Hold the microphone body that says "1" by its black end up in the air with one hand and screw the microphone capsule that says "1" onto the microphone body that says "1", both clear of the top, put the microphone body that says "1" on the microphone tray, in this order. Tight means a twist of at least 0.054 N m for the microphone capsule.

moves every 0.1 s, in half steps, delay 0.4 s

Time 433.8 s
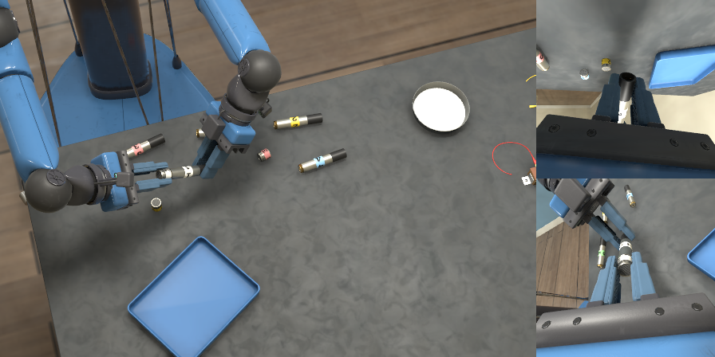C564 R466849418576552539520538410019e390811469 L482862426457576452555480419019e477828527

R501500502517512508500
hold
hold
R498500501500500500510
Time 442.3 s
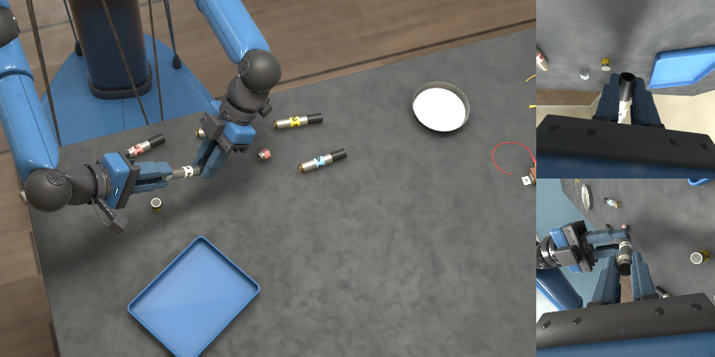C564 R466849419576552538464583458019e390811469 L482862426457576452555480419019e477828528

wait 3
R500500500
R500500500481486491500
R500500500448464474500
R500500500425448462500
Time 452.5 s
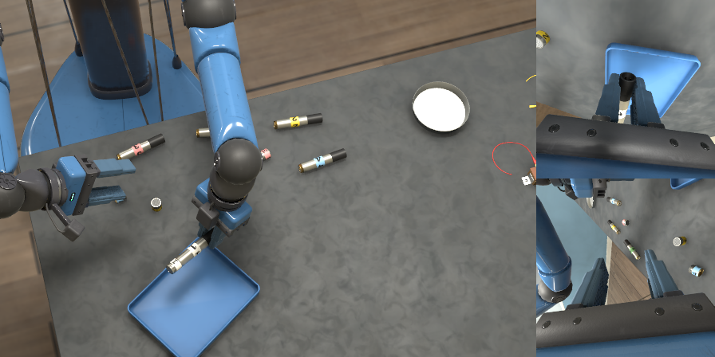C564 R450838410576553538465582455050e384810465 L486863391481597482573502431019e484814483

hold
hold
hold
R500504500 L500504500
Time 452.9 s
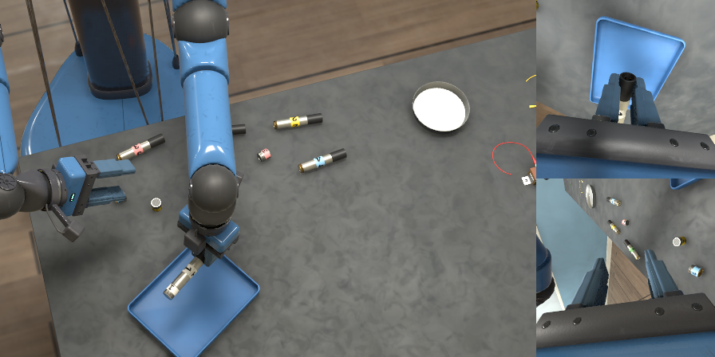C564 R450838410576553538465582455050e384810465 L484856382492599490579500438019e482802468

R500518500e500516500 L500518500e500518500
R500532500e500534500 L500532500e500534500
R500536500e500542500 L500536500e500542500
R500528500e500534500 L500528500e500534500
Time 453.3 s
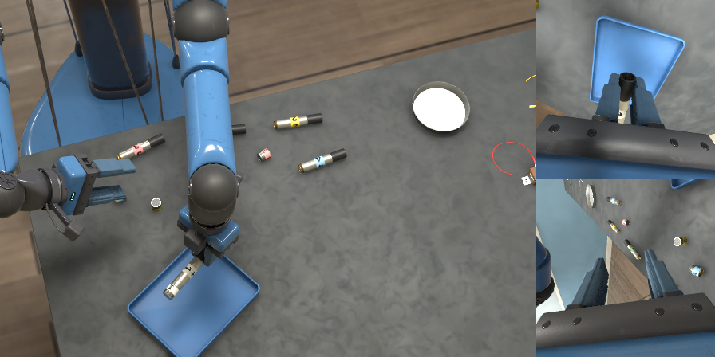C564 R450838410576553538465582455050e384810465 L485856382492599490579500438019e482802468

R500516500e500518500 L500514500e500518500
R499504503
hold
hold
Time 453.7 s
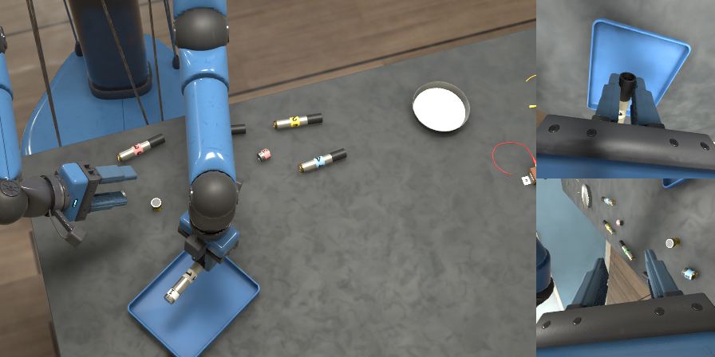C564 R450845410576553538465582455050e384816465 L485863382492599490579500438019e482808468

R500500500
L500502500
L500516500
L501534502
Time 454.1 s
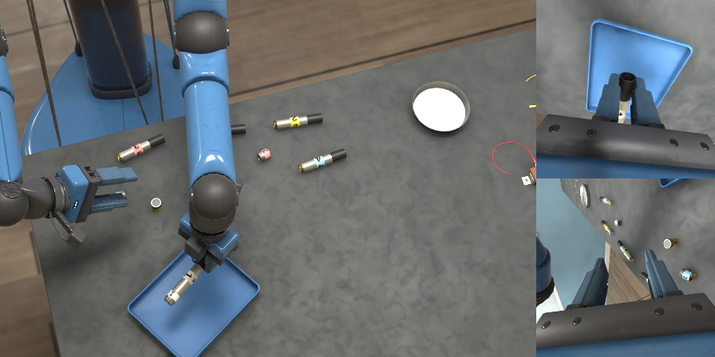C564 R450846411576553538465582455050e384818465 L485864382492599490579500438019e482810468

L501554502
L501568502499498498500
L500560500
L500540500500500500500
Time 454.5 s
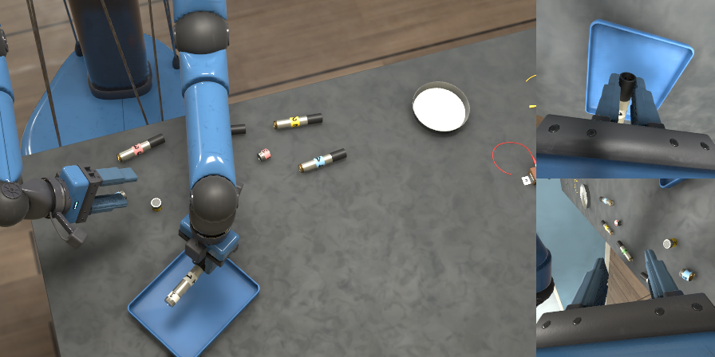C564 R450846410576553538465582455050e384818465 L485867382492599490579500438019e482810468

L500524500
L500516500
L498508501
hold
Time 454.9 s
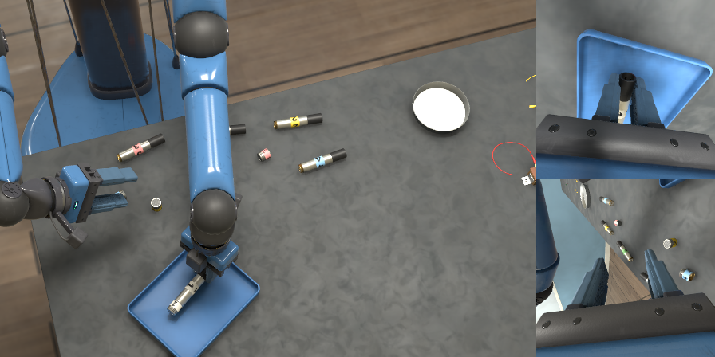C564 R450846410576553538465582455050e384818465 L485881382492599490579500439019e482809466

hold
hold
L501500502500500500526
hold
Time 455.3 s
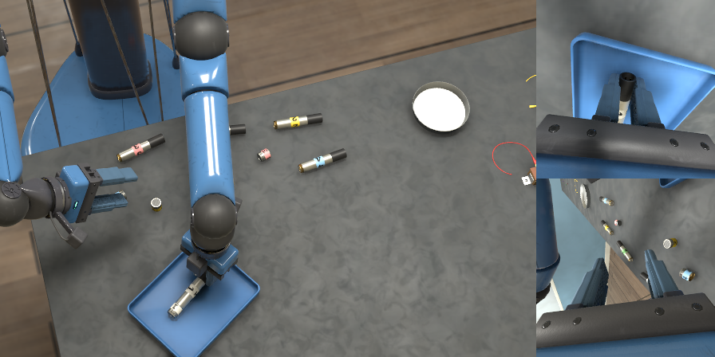C564 R450846410576553538465582455050e384818465 L485883382492599490579500439019e482808466

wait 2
L500500500
hold
L500494500
L500480500
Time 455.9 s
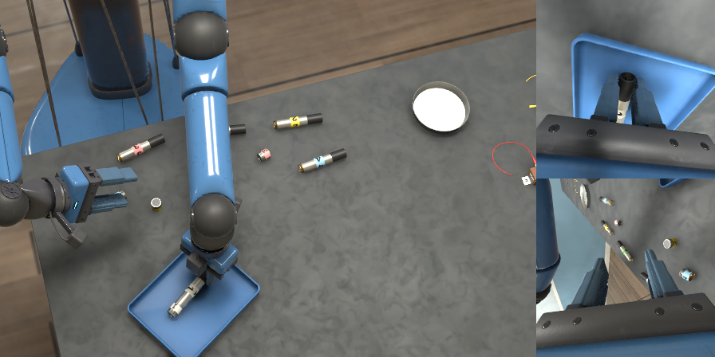C564 R450846410576553538465582455050e384818465 L485883382493599490579500439036e482809466

L500462500
L499442503
L499428507
L499424513
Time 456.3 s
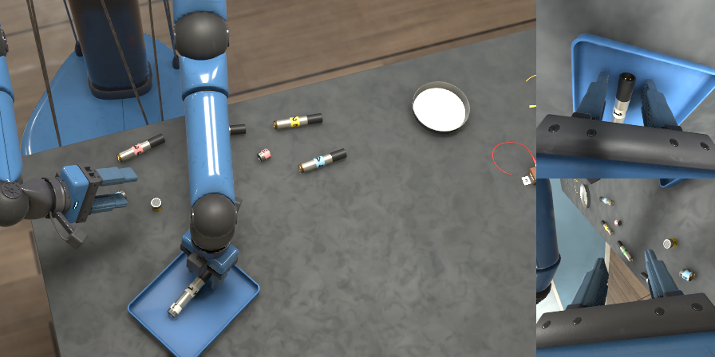C564 R450846410576553538465582455050e384818465 L485883382492599490579500439045e482809466

L498430516
L497446514
L498464510
L498482505
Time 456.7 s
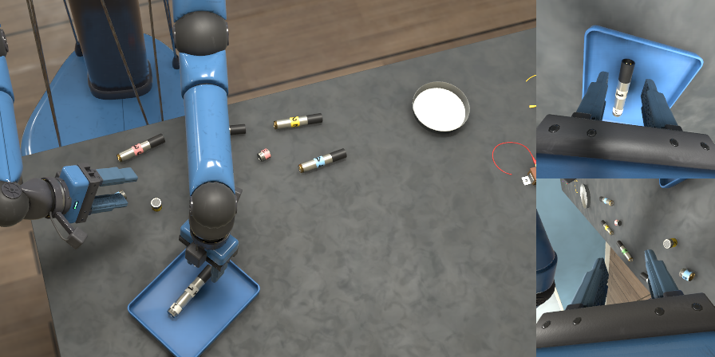C564 R450846410576553538465582455050e384818465 L485871383493599490579500439045e481811469

hold
hold
hold
hold
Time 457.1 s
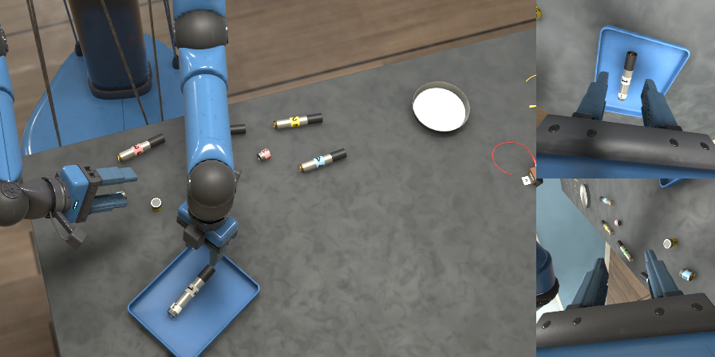C564 R450846410576553538465582455050e384818465 L484858386493599490579500439045e481813470

hold
hold
hold
hold
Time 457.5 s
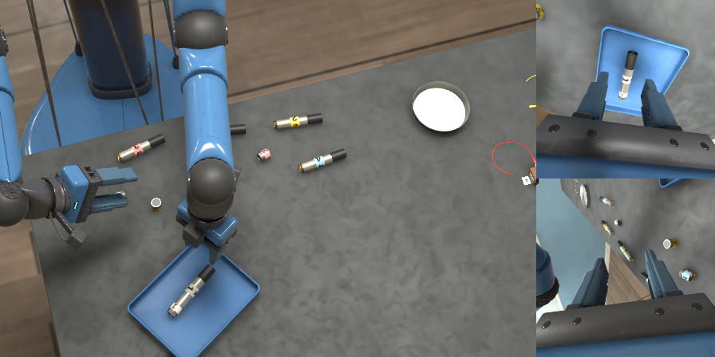C564 R450846410576553538465582455050e384818465 L484858386492599490579500439045e481813470

hold
L501500502
hold
hold
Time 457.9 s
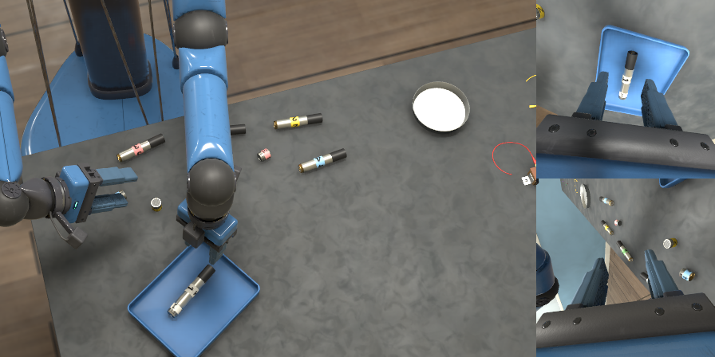C564 R450846410576553538465582455050e384818465 L484858386492599490579500439045e481813470

done
